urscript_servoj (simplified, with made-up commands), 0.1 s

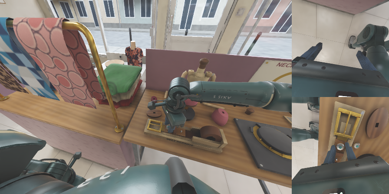R joints 94 19 -98 108 -88 82 152, 379 -16 832, 0 0 -100, 90 44 0, 31. L joints 70 88 -148 134 18 -46 79, 105 340 607, -1 0 -100, -1 -100 0, 110. Torso joints 286. Base. Camera 111 22 1223, 73 19 -65, 26 -97 0
right: servoj([1.6386, 0.3359, -1.7101, 1.8763, -1.5429, 1.4394, 2.6443])
right: rq_move(184)
left: servoj([1.2215, 1.5358, -2.5793, 2.3358, 0.3119, -0.7986, 1.3744])
left: rq_move(0)
set_torso([0.286])
set_base([0.000, 0.000, 0.0000])

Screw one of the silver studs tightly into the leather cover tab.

right: servoj([1.6399, 0.3384, -1.6954, 1.8806, -1.5375, 1.4542, 2.2799])
set_base([0.000, 0.000, -0.0001])
